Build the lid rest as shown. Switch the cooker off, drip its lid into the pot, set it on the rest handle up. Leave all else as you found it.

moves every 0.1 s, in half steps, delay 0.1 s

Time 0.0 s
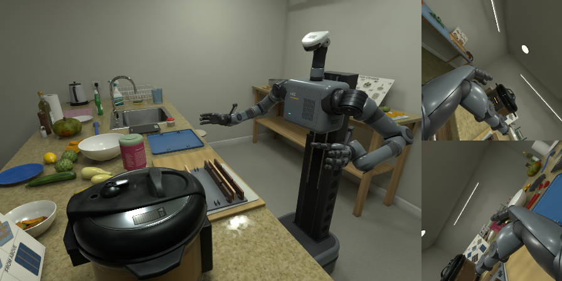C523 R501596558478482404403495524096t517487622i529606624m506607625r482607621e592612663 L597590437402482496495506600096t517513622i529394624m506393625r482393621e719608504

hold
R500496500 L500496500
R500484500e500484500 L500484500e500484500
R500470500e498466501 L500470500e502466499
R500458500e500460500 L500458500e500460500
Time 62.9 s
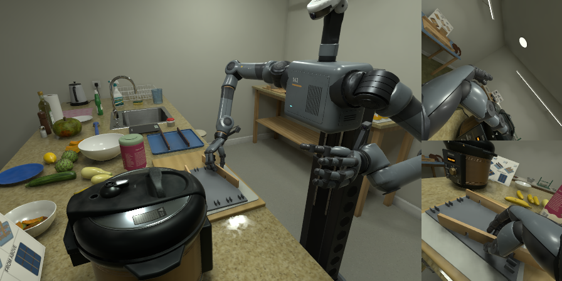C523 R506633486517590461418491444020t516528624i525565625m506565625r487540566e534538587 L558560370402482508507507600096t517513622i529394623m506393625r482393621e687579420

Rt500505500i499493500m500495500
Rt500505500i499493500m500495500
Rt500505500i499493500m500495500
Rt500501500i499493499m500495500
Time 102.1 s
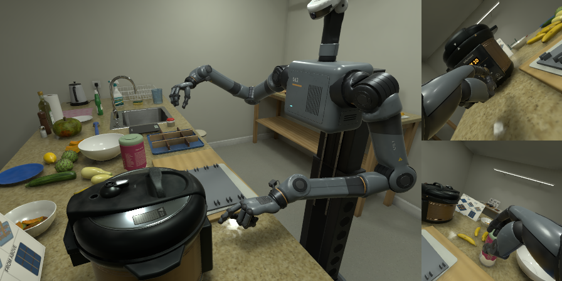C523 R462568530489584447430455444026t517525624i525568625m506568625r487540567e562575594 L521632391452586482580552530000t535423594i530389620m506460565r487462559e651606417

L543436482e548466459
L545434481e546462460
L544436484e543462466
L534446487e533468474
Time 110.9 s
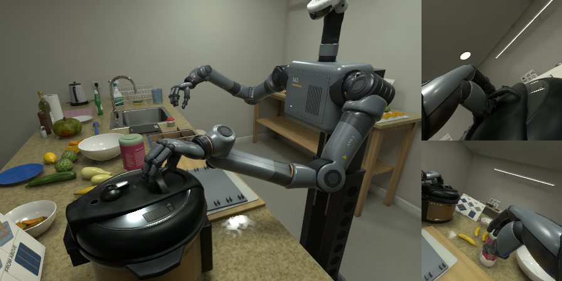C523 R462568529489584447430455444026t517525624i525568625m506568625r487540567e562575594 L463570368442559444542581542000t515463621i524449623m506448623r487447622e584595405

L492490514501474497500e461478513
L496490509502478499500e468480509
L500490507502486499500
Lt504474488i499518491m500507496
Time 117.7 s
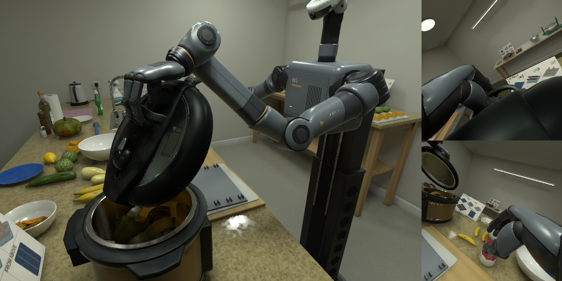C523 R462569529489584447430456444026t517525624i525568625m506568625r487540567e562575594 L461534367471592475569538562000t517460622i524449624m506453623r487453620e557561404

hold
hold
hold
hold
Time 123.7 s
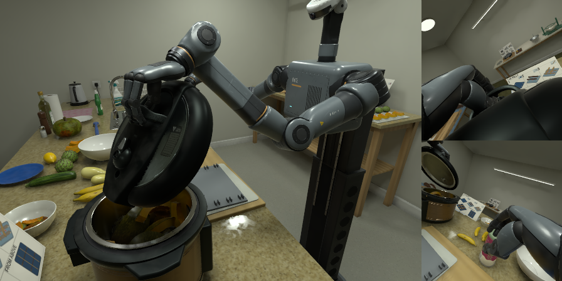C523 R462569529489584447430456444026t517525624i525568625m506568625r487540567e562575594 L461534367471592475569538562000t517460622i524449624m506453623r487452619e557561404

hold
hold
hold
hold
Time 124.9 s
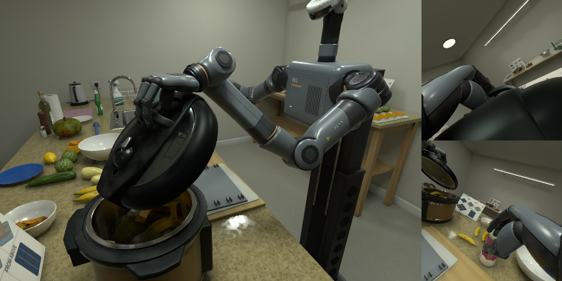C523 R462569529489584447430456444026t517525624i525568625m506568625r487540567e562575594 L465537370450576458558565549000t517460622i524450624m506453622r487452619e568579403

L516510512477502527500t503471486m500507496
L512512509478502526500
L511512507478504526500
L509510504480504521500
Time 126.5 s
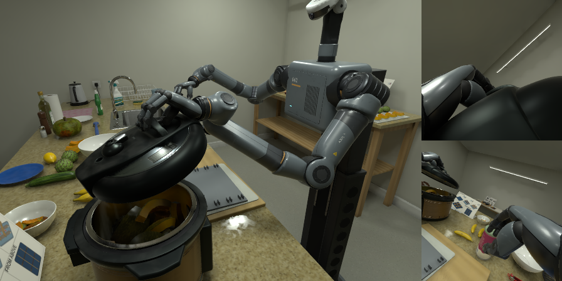C523 R466569543485584448426456450026t517525624i525568625m506568625r487540567e571575598 L457542384427549452540587527000t516461622i524450624m506454622r487452619e574593406

R506498506 B500500448
B500500442
L505492504498502504500 B500500437
R505498504 B500500432
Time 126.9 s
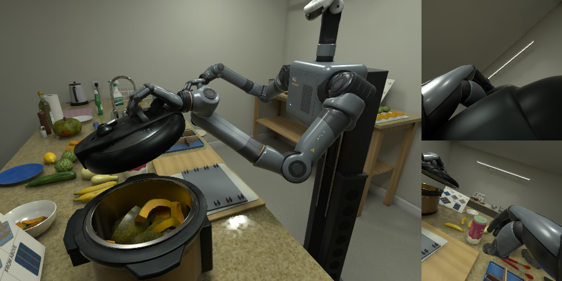C523 R475569565477584451419456461026t517525624i525568625m506568625r487540567e585575604 L443542410421548463544587521000t516461622i524450624m506454622r487452619e565593413

L506492503498500501500 B500500427
B500500423
L507490505 B500500419
B500500418
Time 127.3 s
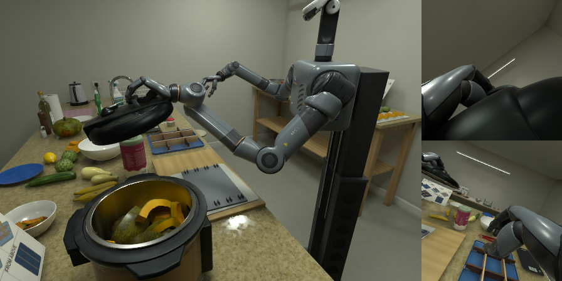C523 R500569601466584458412456483026t517525624i525568625m506568625r487540567e618575610 L429542458414548485547588509000t516461622i524450624m506454622r487452619e546593432

B500500417
B500500417
R506498499 B500500418
B500500420
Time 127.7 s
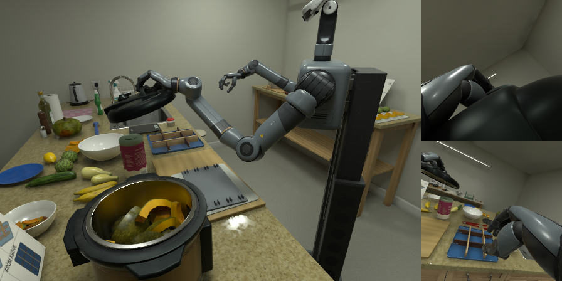C523 R527569625457584467410456503026t517525624i525568625m506568625r487540567e641575609 L427542502412548504548588498000t516461622i524450624m506454622r487452619e537593447

B500500423
B500500425
L507492496 B500500430
B500500435
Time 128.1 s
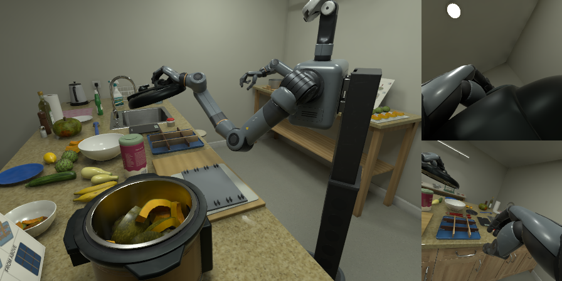C523 R565569645450584479414455526026t517525624i525568625m506568625r487540567e674575599 L437542551416548526546588486000t516461622i524450624m506454622r487452619e528593474

B500500441
B500500447
L503492494 B500500454
R501498497 B500500462
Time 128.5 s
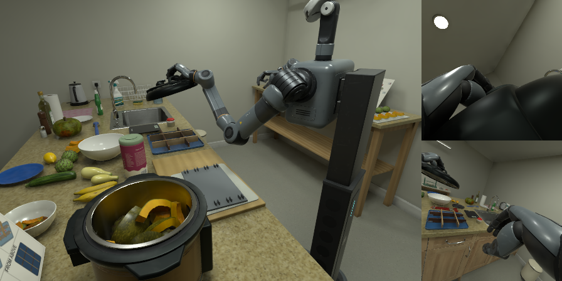C523 R589569652447584486419455538026t517525624i525568625m506568625r487540567e688575591 L449542578421548538543588479000t516461622i524450624m506454622r487452619e527593486

L503494494 B500500470
R500496496 L503494494 B500500478
B500500485
R500498496 L502492492
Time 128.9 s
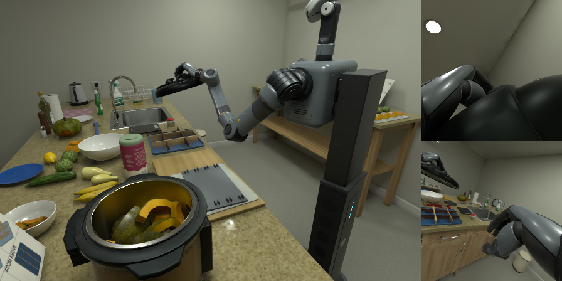C523 R603568654446584491423455545026t517525624i525568625m506568625r487540567e699575584 L457542593425548545541588476000t516461622i524450624m506454622r487452619e527593497

hold
hold
hold
L506492499
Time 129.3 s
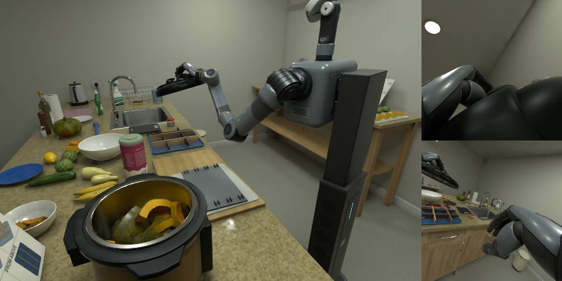C523 R603569654447584491423456545026t517525624i525568625m506568625r487540567e699575584 L457542593425548545541588476000t516461622i524450624m506454622r487452619e527593496

hold
hold
hold
hold
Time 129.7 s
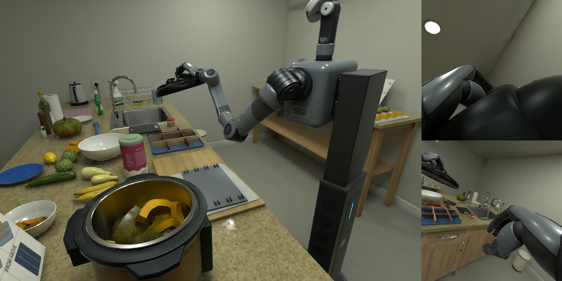C523 R603569654446584491423455545026t517525624i525568625m506568625r487540567e699575584 L457542593425548545541588475000t516461622i524450624m506454622r487452619e527593496

L488506507500502500500
L471520517
L453540527499504498500
L444554535498506497500
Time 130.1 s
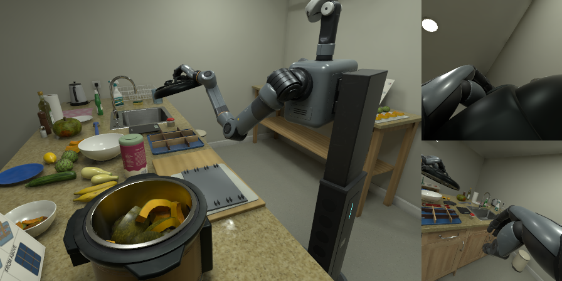C523 R603569654446584491423455545026t517525624i525568625m506568625r487540567e699575584 L450547597426549546542587474000t516461622i524450624m506454622r487452619e526591498

L447570533498506497500
L455580526499504498500
L469588518
L482592513500502500500e495500496
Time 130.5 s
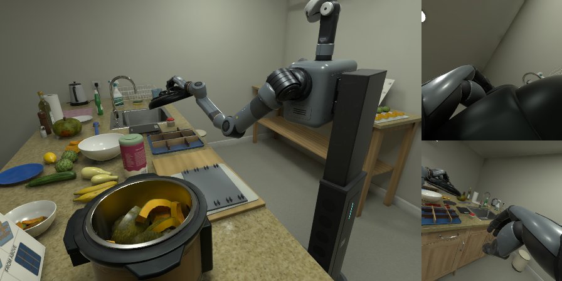C523 R603569654447584491423456545026t517525624i525568625m506568625r487540567e699575584 L440563604429552547543586472000t516461622i524450624m506454622r487452619e525589500

L491598508
L494592501500502500500
L497576499
L499552498t504470485i498520489r500501499
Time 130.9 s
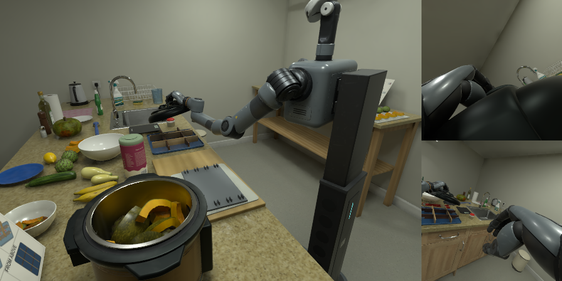C523 R603569654447584491423456545026t517525624i525568625m506568625r487540567e699575584 L437585606429552548543585471000t516461622i524450624m506454622r487452619e524589498

L503522498
hold
hold
hold
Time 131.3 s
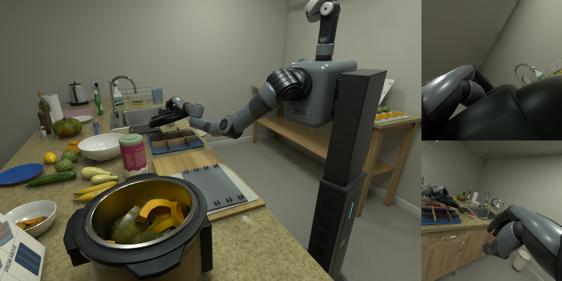C523 R603569654447584491423456545026t517525624i525568625m506568625r487540567e699575584 L436591606430552548543585471000t516460622i524450624m506454622r487452619e523589497

L502510496500500500500
L500528496
L500538493499500498500
L503536494
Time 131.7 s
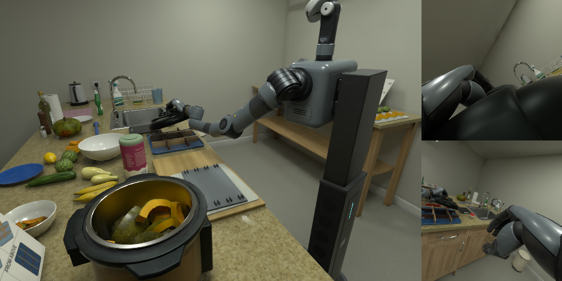C523 R603569654447584491423456545026t517525624i525568625m506568625r487540567e699575584 L436597606430553548544585471000t516460622i524450624m506454622r487452619e522588497

L513538490
L520534486
L523532484
L525532483
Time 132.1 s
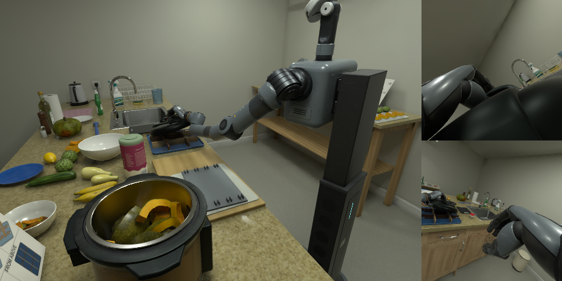C523 R603569654446584491423455545026t517525624i525568625m506568625r487540567e699575584 L439606604430553548544585471000t516460622i524450624m506454622r487452619e522590495

L524534482
L522532485
L516524491497500499500
L510516494
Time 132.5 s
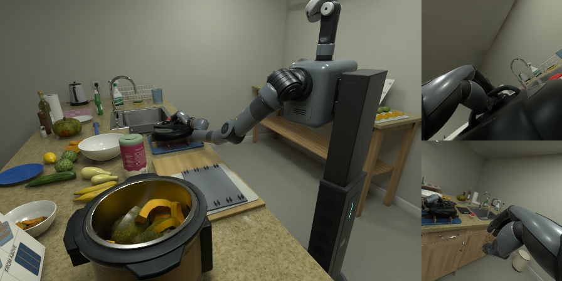C523 R603569654447584491423455545026t517525624i525568625m506568625r487540567e699575584 L443613601430553548544585471000t516460622i524450623m506454622r487452619e524592492

L509510495
L508510493498500497500t505472486r499500500
hold
L503500498
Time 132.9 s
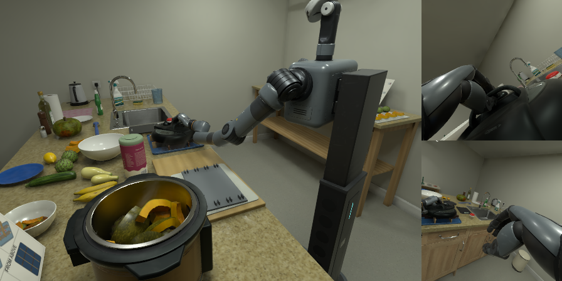C523 R603569654446584491423455545026t517525624i525568625m506568625r487540567e699575584 L444616600430553548544585471000t516460622i524450623m506454622r487452619e524593491

L502496499496500498500
Lt501471486r500501500
hold
hold
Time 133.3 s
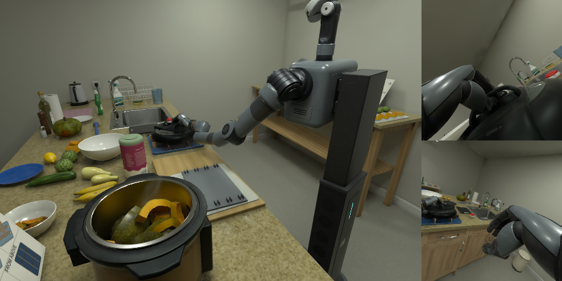C523 R603569654446584491423455545026t517525624i525568625m506568625r487540567e699575584 L444616600430554547545584470000t515459621i524450623m506454622r487452619e525593491

hold
L502498499t503471486r500502499
L500498500
hold
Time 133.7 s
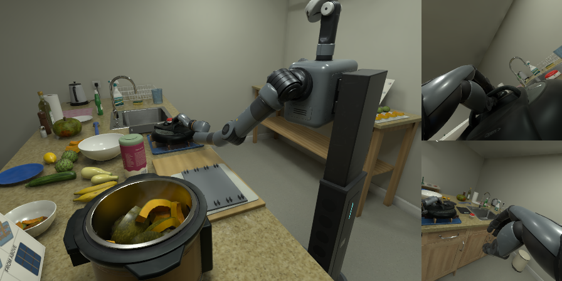C523 R603568654446584491423455545026t517525624i525568625m506568625r487540567e699575584 L444616600430554547545584470000t515459621i524450623m506454622r487452619e525593491

L500498500
hold
L500498500
L498500501500500500500t502482493i499512495m500504498
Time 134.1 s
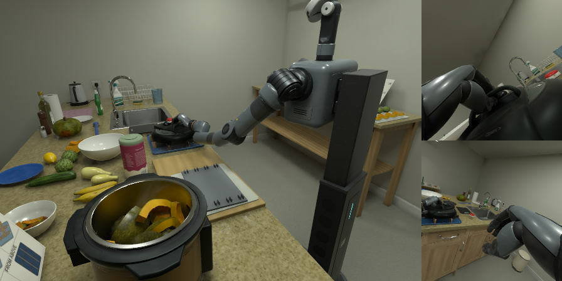C523 R603568654446584491423455545026t517525624i525568625m506568625r487540567e699575584 L444616600430554547545584470000t515459621i524450623m506454622r487453619e525593491

Lt500497499i500502499m500501500r500501500
Lt500501500i500499500m500499500r500499500
Lt499500500m500498500r500498500
Lt499500499i500498500m500497500r500497500
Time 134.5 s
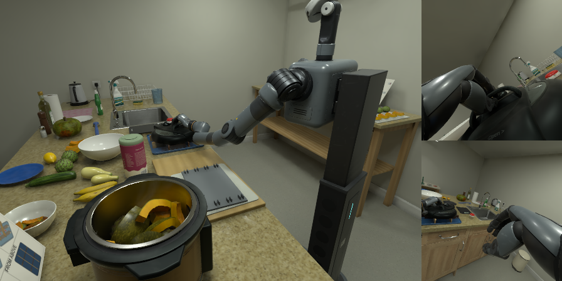C523 R603569654446584491423455545026t517525624i525568625m506568625r487540567e699575584 L444617601430553548544585470000t516465623i524449624m506453622r487452619e524593492

Lt500499499i500497500m500497500r500497500
Lt501503499i501490500m500488501r499488501
Lt501511500i501484501m500485501r499483501
Lt502512500i501486501m500486501
